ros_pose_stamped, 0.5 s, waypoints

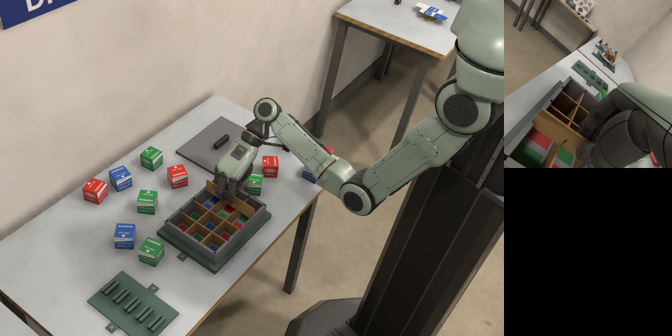R 309 -435 87, 15 -2 -99, 96 25 14, 0, tips 20 46 148, 31 63 149, 8 64 149, -13 52 68. Base. Camera 987 362 1189, -50 -53 -69, -78 62 9
pose: {position: {x: 0.3092, y: -0.4353, z: 0.0867}, orientation: {x: 0.609, y: 0.789, z: 0.038, w: 0.067}}
gripper: {position: 0.0000}
thumb: {thumb_x: 0.0199, thumb_y: 0.0462, thumb_z: 0.1481}
index: {index_x: 0.0311, index_y: 0.0632, index_z: 0.1494}
middle: {middle_x: 0.0079, middle_y: 0.0639, middle_z: 0.1494}
ring: {ring_x: -0.0134, ring_y: 0.0516, ring_z: 0.0676}
base: {forward: 0.0000, left: 0.0000, turn_left: 0.000}

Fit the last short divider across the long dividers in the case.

pose: {position: {x: 0.3096, y: -0.4373, z: 0.0778}, orientation: {x: 0.610, y: 0.789, z: 0.045, w: 0.058}}
thumb: {thumb_x: 0.0217, thumb_y: 0.0593, thumb_z: 0.1438}
index: {index_x: 0.0295, index_y: 0.0569, index_z: 0.1469}
middle: {middle_x: 0.0079, middle_y: 0.0589, middle_z: 0.1461}
ring: {ring_x: -0.0134, ring_y: 0.0517, ring_z: 0.0676}
